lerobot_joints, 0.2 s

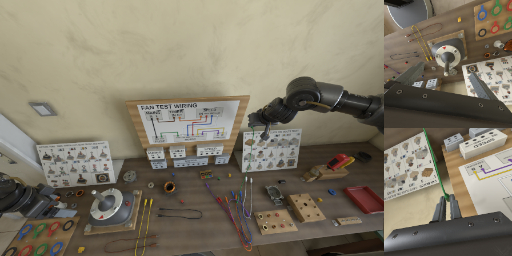R joints 100 53 -97 113 -70 -25 152, 606 -348 442, 59 -2 -81, 9 99 4, 11. L joints 111 89 -115 138 -76 -6 109, 325 448 352, 17 -10 -98, 48 88 0, 110. Torso joints 920. Base. Camera 134 -7 863, 74 -6 -67, -7 -100 0
{"right_j1.pos": 99.8, "right_j2.pos": 53.2, "right_j3.pos": -96.6, "right_j4.pos": 112.5, "right_j5.pos": -70.4, "right_j6.pos": -25.3, "right_j7.pos": 151.9, "right_grip.pos": 10, "left_j1.pos": 110.7, "left_j2.pos": 88.8, "left_j3.pos": -114.9, "left_j4.pos": 138.0, "left_j5.pos": -76.1, "left_j6.pos": -6.3, "left_j7.pos": 109.3, "left_grip.pos": 100, "t1.pos": 920.4, "forward.pos": 0.0, "left.pos": 0.0, "turn_left.pos": 0.0}

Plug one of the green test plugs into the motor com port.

{"right_j1.pos": 102.3, "right_j2.pos": 56.8, "right_j3.pos": -95.3, "right_j4.pos": 115.1, "right_j5.pos": -72.6, "right_j6.pos": -23.6, "right_j7.pos": 151.0, "right_grip.pos": 0, "left_j1.pos": 110.7, "left_j2.pos": 88.8, "left_j3.pos": -114.9, "left_j4.pos": 138.0, "left_j5.pos": -76.1, "left_j6.pos": -6.4, "left_j7.pos": 109.3, "left_grip.pos": 100, "t1.pos": 920.6, "forward.pos": 0.2, "left.pos": 0.0, "turn_left.pos": 0.0}
